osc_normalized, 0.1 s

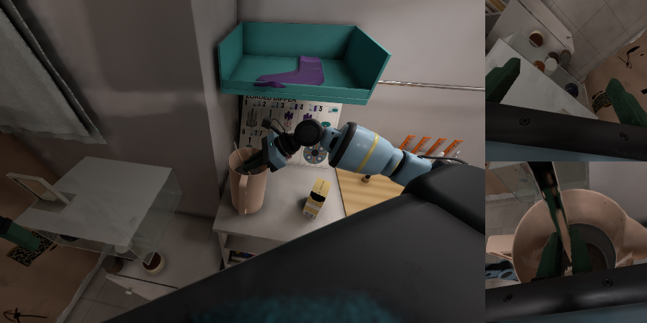R 466 -194 211, 29 72 -63, 92 -40 -2, 12. L 368 348 280, 0 0 -100, 0 100 0, 110. Base. Camera 90 -30 642, 65 -26 -71, -37 -93 0

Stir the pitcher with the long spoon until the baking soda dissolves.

[0.007, 0.007, 0.071, 0.015, -0.020, -0.004, 0.99, 0.000, 0.000, 0.000, 0.000, 0.000, 0.000, -1.00, 0.000, 0.000, 0.000]
